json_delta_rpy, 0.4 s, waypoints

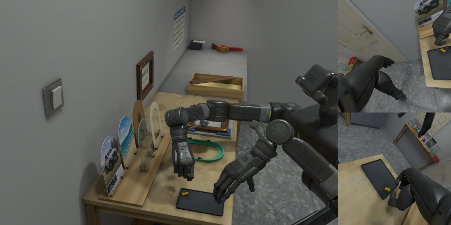R 627 -37 81, -1 -1 -100, 4 100 -1, 12, tips 18 28 107, 17 66 108, 6 43 74, -10 40 66, -22 39 59. L 564 202 193, 0 0 -100, -100 0 0, 96, tips 15 12 123, 21 -106 124, 4 -106 125, -13 -107 122, -28 -104 102. Base. Camera 968 862 804, -26 -86 -43, -96 27 3

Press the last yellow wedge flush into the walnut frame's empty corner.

{"right": {"position": {"x": 7.3, "y": 18.5, "z": -66.7}, "rotation": {"roll": 0.2, "pitch": -0.8, "yaw": 2.8}, "index": {"index_x": -0.4, "index_y": -0.3, "index_z": 0.2}, "middle": {"middle_x": 0.0, "middle_y": 0.0, "middle_z": 0.1}, "ring": {"ring_x": 0.0, "ring_y": 0.6, "ring_z": -0.5}, "little": {"little_x": 0.1, "little_y": 0.1, "little_z": 0.0}}, "left": {"position": {"x": -0.1, "y": -0.5, "z": 0.2}, "rotation": {"roll": 0.1, "pitch": 0.0, "yaw": 0.0}}, "base": {"forward": -0.1, "left": 0.0, "turn_left": 0.0}}
